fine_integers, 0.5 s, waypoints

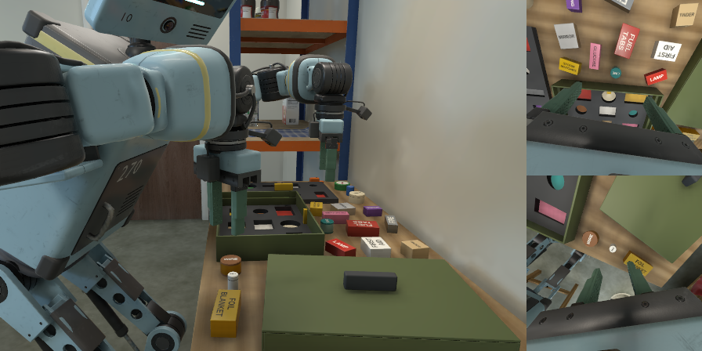R 366 -239 128, 0 1 -100, 78 -63 -1, 46. L 539 67 153, 0 0 -100, 8 -100 0, 110. Base. Camera 491 -792 341, -11 97 -23, 99 12 1
36649,-23882,12823,-28216,-13529,-20,4566,53868,6701,15273,31382,1220,-31,11000,0,0,0

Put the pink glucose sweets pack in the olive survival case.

37705,-30466,7841,-22207,-22201,-96,4565,57211,12807,7880,31315,2166,-71,3733,-25,-4,2
